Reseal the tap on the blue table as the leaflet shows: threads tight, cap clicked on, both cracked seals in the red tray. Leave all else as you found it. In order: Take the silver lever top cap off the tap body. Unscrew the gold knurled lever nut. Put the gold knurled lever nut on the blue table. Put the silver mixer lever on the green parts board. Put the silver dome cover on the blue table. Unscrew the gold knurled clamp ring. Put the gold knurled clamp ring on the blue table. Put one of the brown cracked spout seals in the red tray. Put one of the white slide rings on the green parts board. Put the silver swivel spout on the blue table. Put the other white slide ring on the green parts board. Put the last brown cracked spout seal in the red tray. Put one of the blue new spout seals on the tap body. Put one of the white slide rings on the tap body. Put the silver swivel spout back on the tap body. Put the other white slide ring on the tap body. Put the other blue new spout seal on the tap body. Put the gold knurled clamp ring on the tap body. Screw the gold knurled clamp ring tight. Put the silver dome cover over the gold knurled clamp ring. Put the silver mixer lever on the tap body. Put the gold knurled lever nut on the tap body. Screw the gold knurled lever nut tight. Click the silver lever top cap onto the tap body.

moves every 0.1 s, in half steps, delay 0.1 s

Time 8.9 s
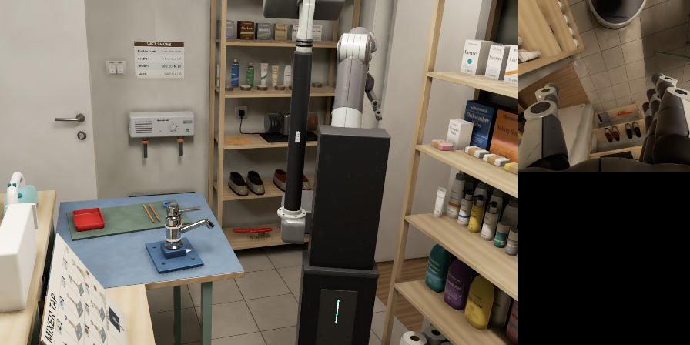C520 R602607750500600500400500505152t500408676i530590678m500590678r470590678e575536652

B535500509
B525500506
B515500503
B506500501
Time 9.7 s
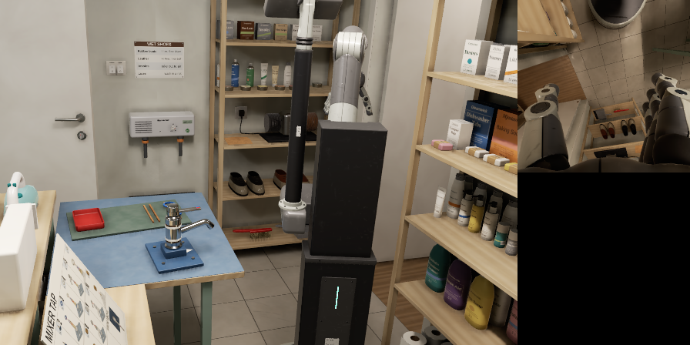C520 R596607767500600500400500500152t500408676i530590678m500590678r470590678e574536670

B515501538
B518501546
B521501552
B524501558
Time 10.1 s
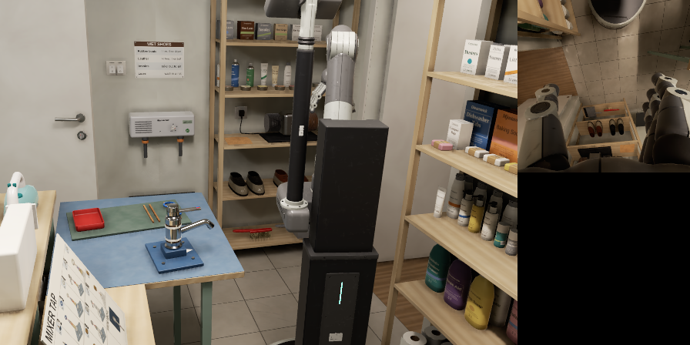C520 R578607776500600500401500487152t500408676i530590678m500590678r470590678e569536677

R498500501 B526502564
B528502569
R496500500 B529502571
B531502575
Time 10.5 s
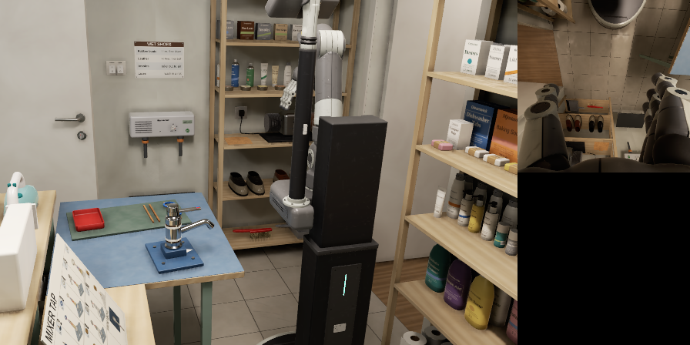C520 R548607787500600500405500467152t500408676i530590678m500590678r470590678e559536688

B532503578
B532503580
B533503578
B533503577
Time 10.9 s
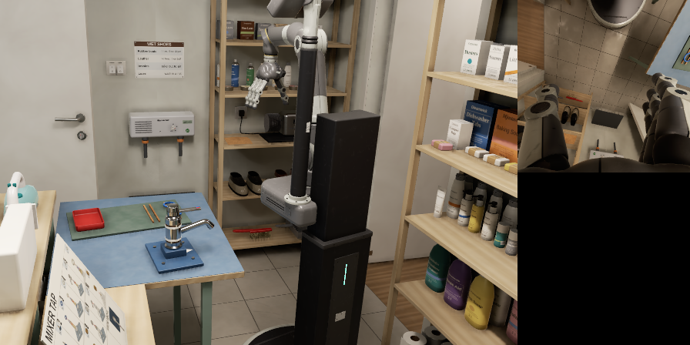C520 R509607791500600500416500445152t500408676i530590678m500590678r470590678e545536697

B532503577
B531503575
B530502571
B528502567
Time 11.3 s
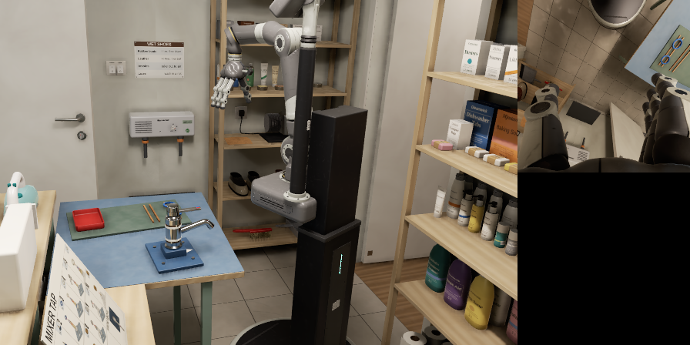C520 R471607786500600500432500427152t500408676i530590678m500590678r470590678e528536704

B526502564
B524502559
R502500499 B522502553
R503500501 B519501546
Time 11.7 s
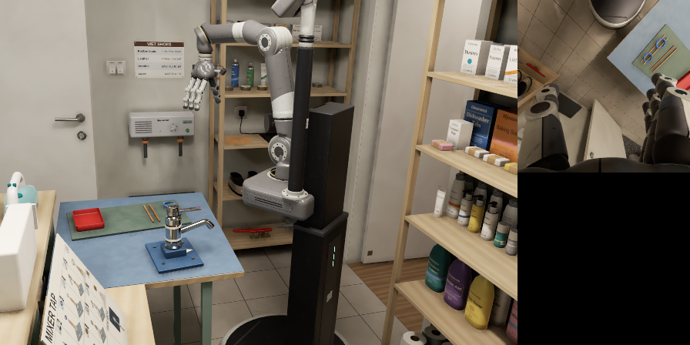C520 R442607775500600500448500415152t500408676i530590678m500590678r470590678e514536706

B516501538
R503498501 B513501532
B510501525
R501500502 B506501516
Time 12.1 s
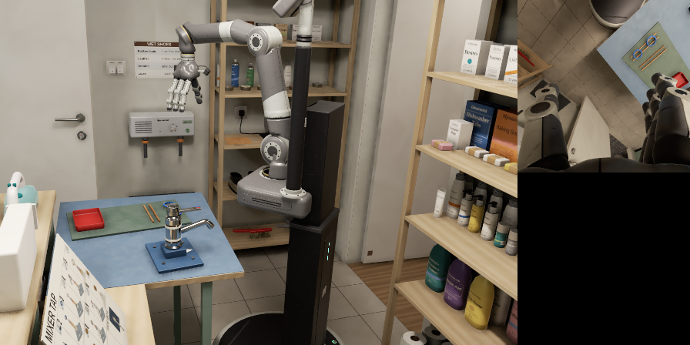C520 R426607766500600500458500409152t500408676i530590678m500590678r470590678e504536705

R502500503 B503501508
hold
hold
B500500500
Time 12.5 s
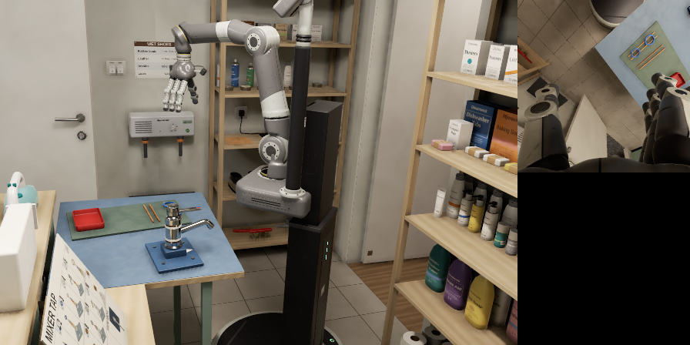C520 R424607765500600500459500409152t500408676i530590678m500590678r470590678e502536705

Ri500504499r500504499
Ri500514494r500514494
Ri500522488r500522488
Ri500522487r500522487
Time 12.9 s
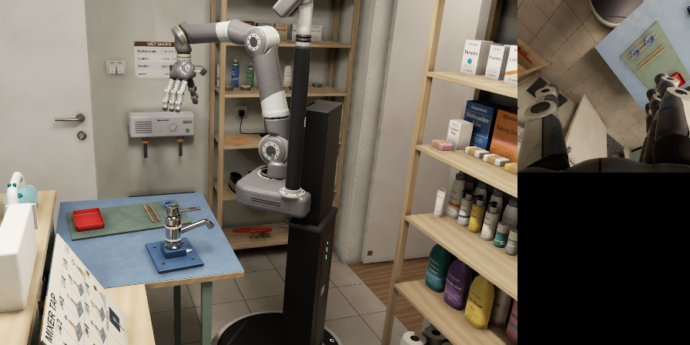C520 R424607765500600500459500409152t500408676i530599675m500590678r470599675e502536705

Ri500516489r500516489
Ri500513490r500513490
Ri500506495r500506495
Ri500510491r500510492
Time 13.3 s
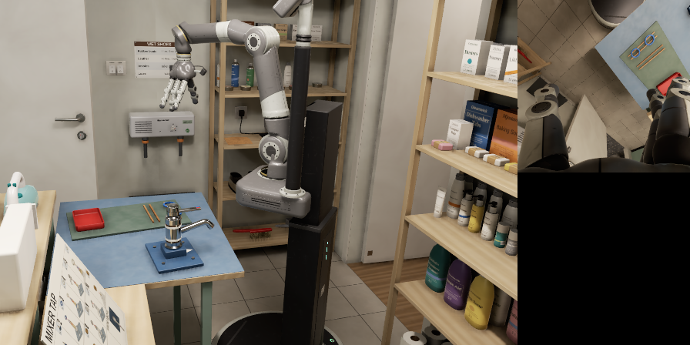C520 R424607765500600500459500409152t500407676i530617663m500590678r470617663e502536705

Rt500502500i500506494m500499500r500506494
R502506483t500510500m500490500
R502514460500498500500t500512500m500488500
R506524433500496500500t500511499m500489499
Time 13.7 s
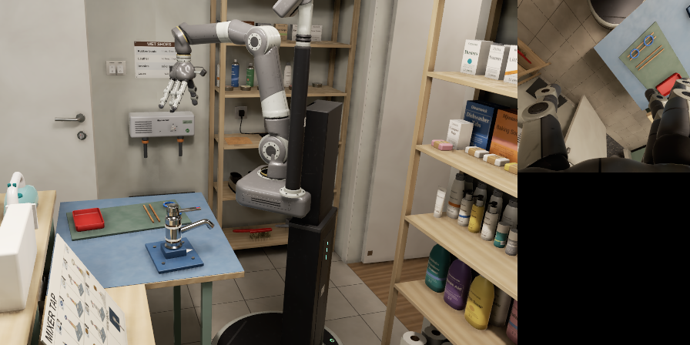C520 R424608763500600500459500409148t500413677i530620661m500584679r470621661e503536705

R506532409500496500500t500509499m500490499
R507536399500496500500t500507500m500489500
R508538397500496500500t500507500m500488500
R508538397500496500500t500507500m500488500
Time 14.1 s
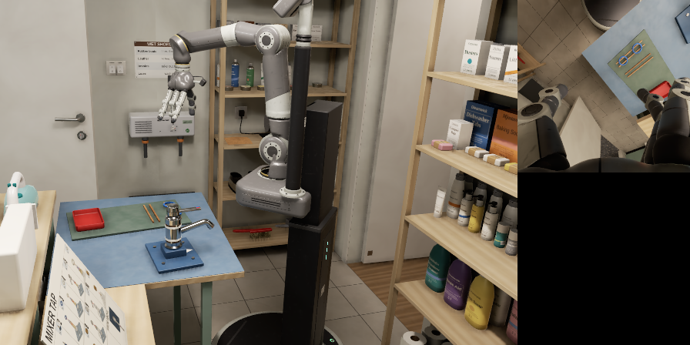C520 R425616743500600500462500407123t500424676i530619662m500570678r470619662e511534698

R508538397498494501500t500507500m500488500
R508538397497494499500t500507500m500488500
R507536399497496499500t500508500m500488500
R507538398498496501500t500509500m500488500
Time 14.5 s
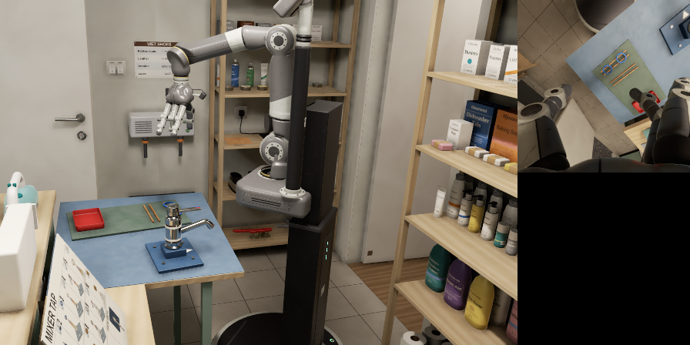C520 R427624719500600500466500406101t500431676i530619662m500556678r470619662e519533694

R508538397498494501500t500509500m500488500
R509538398498494501500t500510500m500488500
R507538399497494499500t500510500m500488500
R508538397497496499500t500510500m500495500
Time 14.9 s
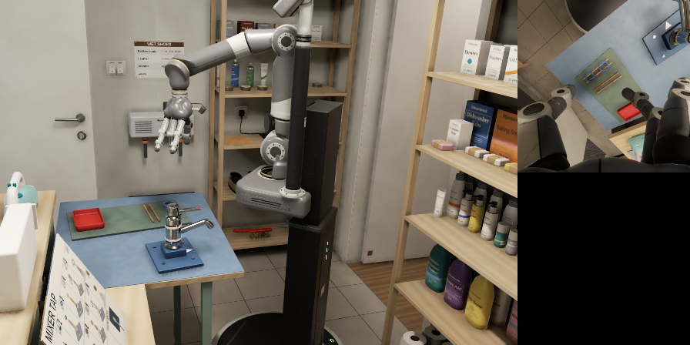C520 R429633696500600500469500405077t500441676i530619662m500542678r470619662e523533691

R508538397498496501500t500509500m500495500
R508536397498494501500t500511500m500497500
R508532397498492501500t500512500
R507528395498490501500t500512500
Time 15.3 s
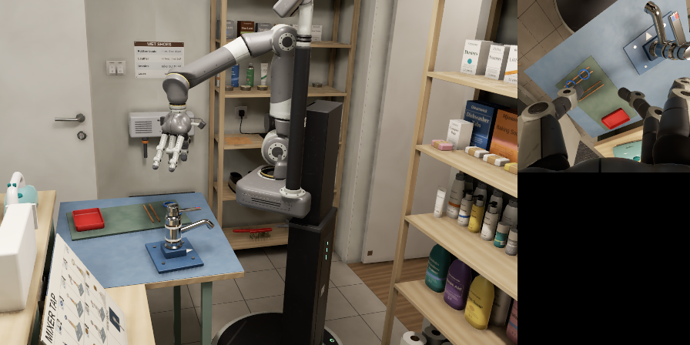C520 R431641673500600500473500404060t500452676i530619662m500536678r470619662e520533691

R508522392498488501500t500504499i500505496m500493499r500505496
R508516392497484502500t500502499i500505495m500499500r500505495
R508510392496482500500t500505499i500505496m500495499r500505496
R506506393497480499500t500504500i500505496m500503500r500505496
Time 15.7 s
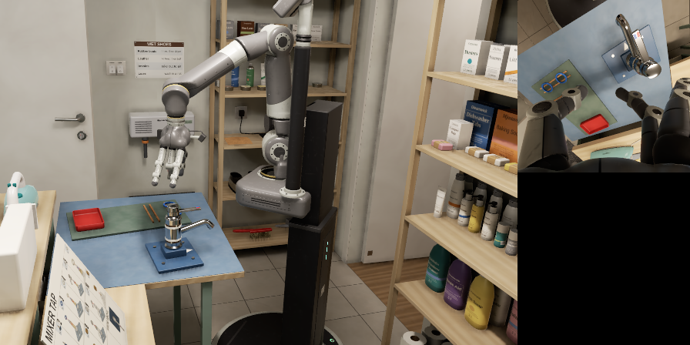C520 R433646649500600500483500401049t500459676i530621660m500532678r470621660e514534689

R506504396498480501500i500503497r500503497
R505502412497484502500i500503497r500503497
R504500438496488500500
R502500467497492499500i500501499r500501499
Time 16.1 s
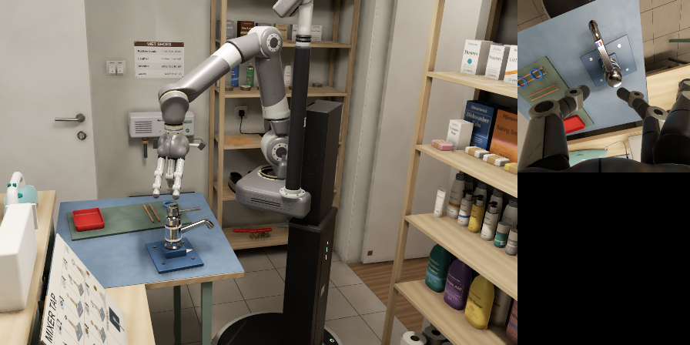C520 R434647627500600499497499400048t500463676i530624657m500534678r470624657e504535686

hold
hold
hold
hold
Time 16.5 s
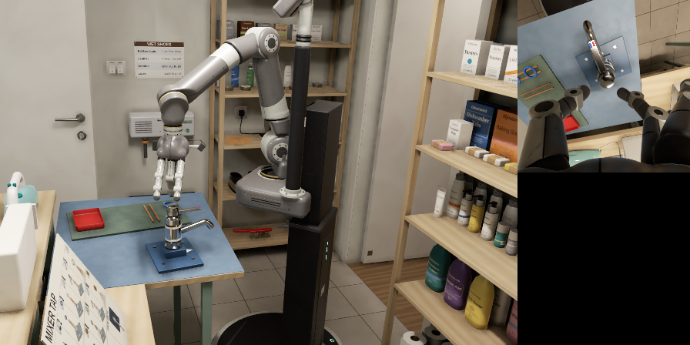C520 R435647625500600498499498400048t500463676i530625657m500534678r470625657e501536685

R498528492
R496558484
R496566489
R498558497
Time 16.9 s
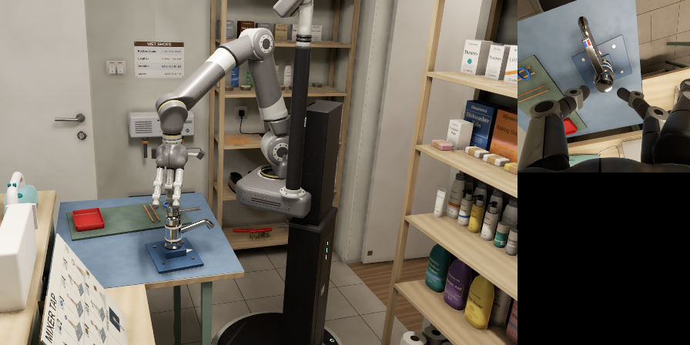C520 R434655623501600499499499400048t500463676i530625657m500534678r470625657e497537684

R503532501
hold
R501500502
Rt500504500m500497500
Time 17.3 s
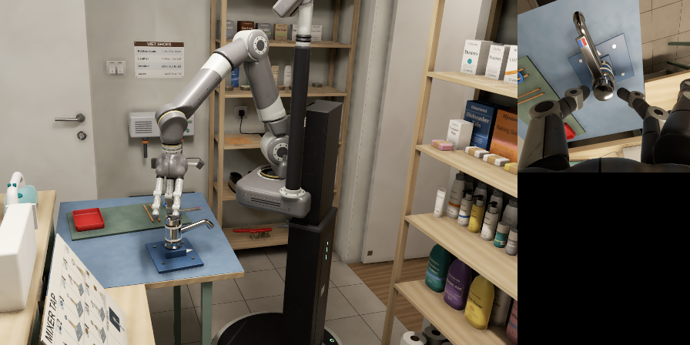C520 R434661623500600498499498400048t500463676i530625657m500534678r470625657e492538682

R500500500500502500500t500505500m500496500
R500500500
Rt500505500m500496500
Rt500505500m500496500
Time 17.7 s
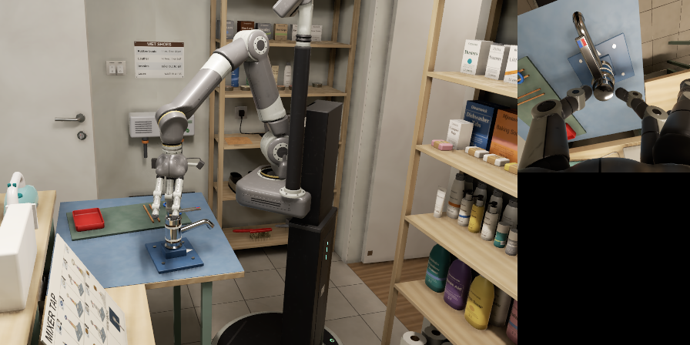C520 R434661623500600498498498400040t500467676i530625657m500531678r470625657e492538682

Rt500505500m500496500
Rt500505500m500496500
Rt500499500m500496500
Rt500504499i500499501m500494499r500499501
Rt500514495i500494505m500480493r500494505
Rt500523491i500493506m500468486r500493506
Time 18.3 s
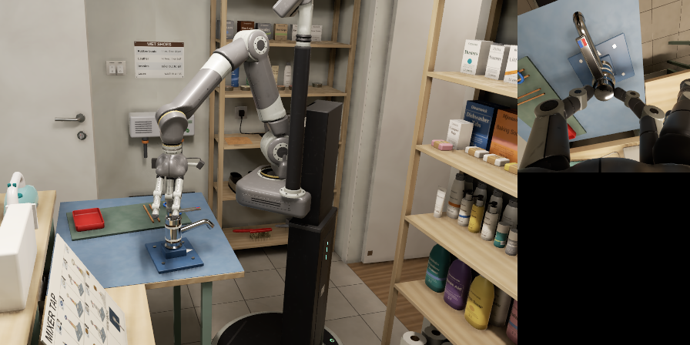C520 R434661623500600498498498400033t500471676i530625657m500527678r470625657e492538682

Rt500525490i500492506m500466484r500492506
Rt500525490i500492506m500465484r500492506
Ri500492506r500492506
Ri500492505r500492505
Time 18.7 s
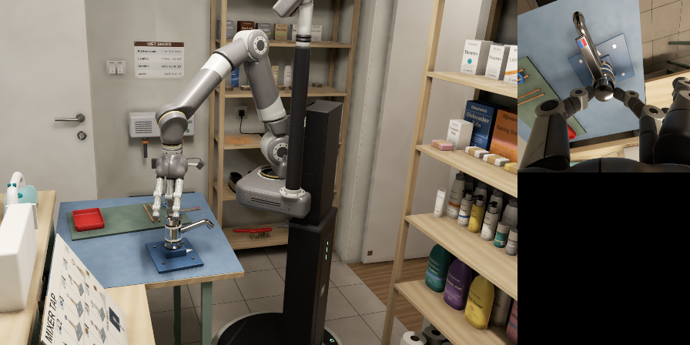C520 R434662623500600498498498400029t500473675i530616664m500525677r470616664e492538682

Ri500492505r500492505
Rt500524491i500492505r500492505
R500498500i500492505r500492505
R500484500i500492505r500492505
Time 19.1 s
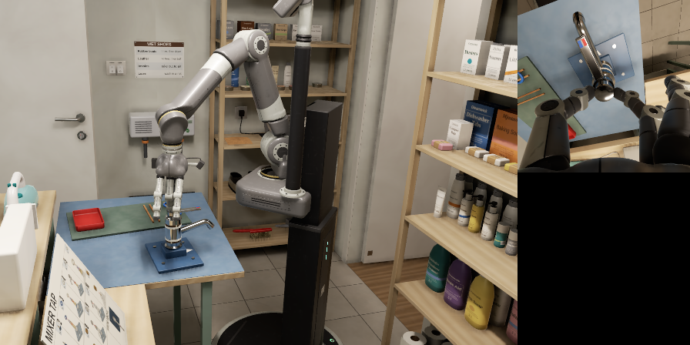C520 R434661623500600498498498400029t500473675i530606670m500525677r470606670e492538682

R497466499500502500500i500492504r500492504
R481456495500516500500
R457458490500534500500
R427478481500556500500i500497501r500497501
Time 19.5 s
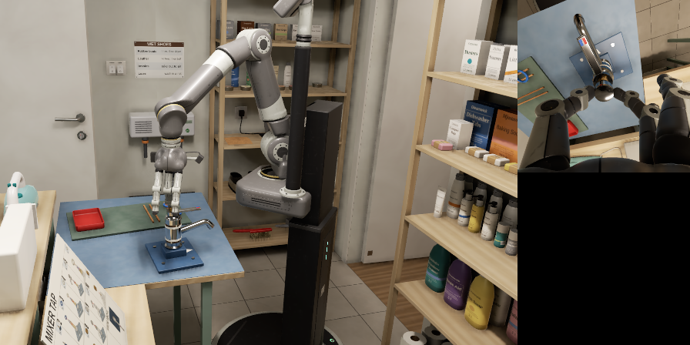C520 R432655622500600498493498400028t500473675i530597675m500525677r470597675e494538683

R403498474502576499500
R395512472502586499500
R399524472500586500500
R418546477500572500500
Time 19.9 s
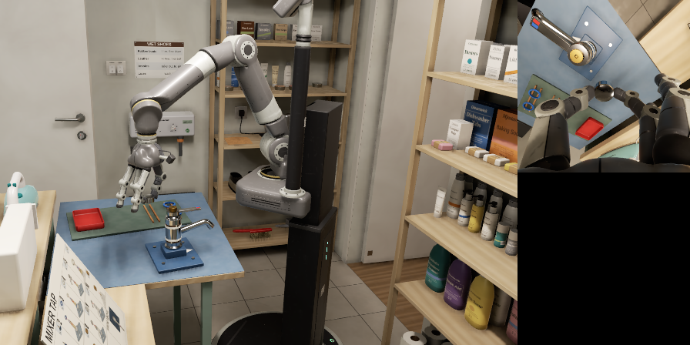C520 R412653617500600500442500419028t500473675i530594676m500525677r470594676e480544677

R436570484501554502500
R460592490499534503500
R484604495499518503500
R496606500499512503500
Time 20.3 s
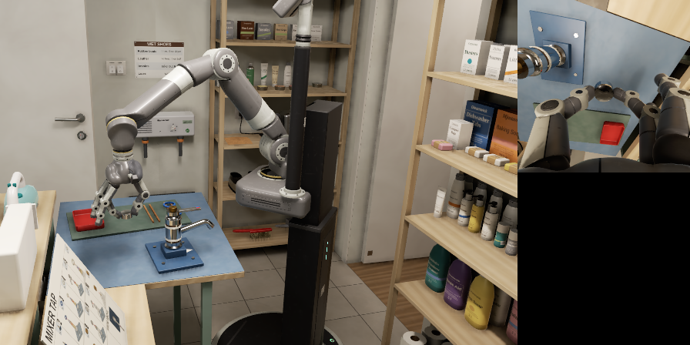C520 R398668613501600500413501451028t500473675i530594676m500525677r470594676e466555669

R499602498498508501500
R502582499498506501500
R503556501499504503500
R503526501
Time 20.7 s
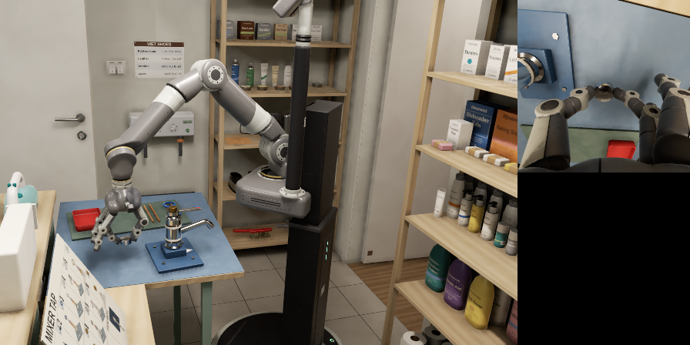C520 R397690613501600501409501458028t500473675i530594676m500525677r470594676e458563665

R502506499498500501500
R500498500
hold
R501504502
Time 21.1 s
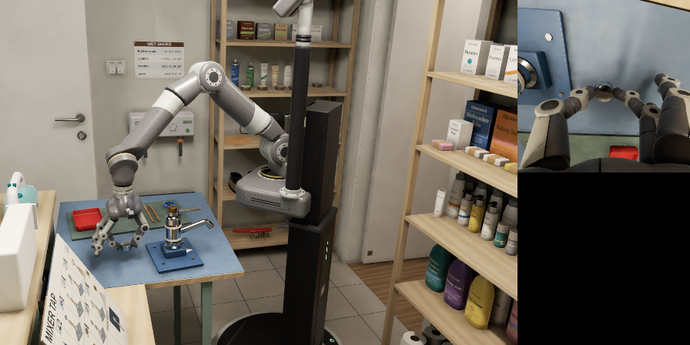C520 R397693613500600500409500459028t500473675i530594676m500525677r470594676e457564664

R503524501497500504500
R504544503497500506500
R504548503
R501542502t500518494m500473489
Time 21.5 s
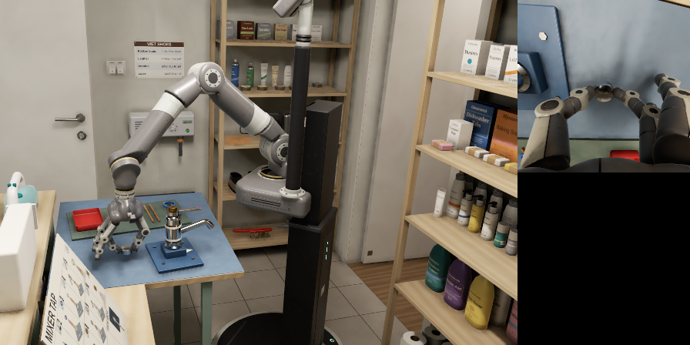C520 R397698613498600499409498459028t500473675i530594676m500525677r470594676e456565664

R501526502t500506498m500490497
Rt500499500m500501500
Rt500498500m500502500
R500500500t500497500m500502500
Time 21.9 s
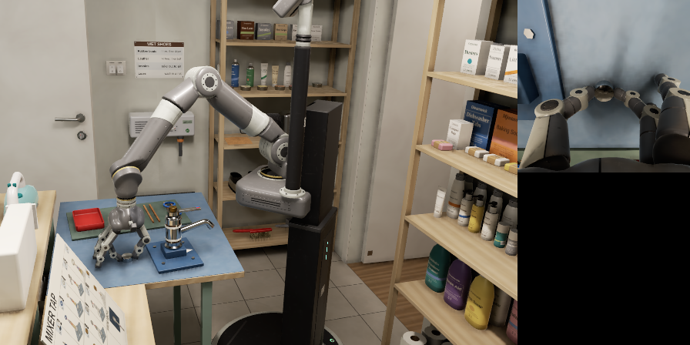C520 R398704613498600499409497459031t500473675i530594676m500527677r470594676e454568662

Rt500496500m500503500
Rt500496500
Rt500496500
Rt500497500
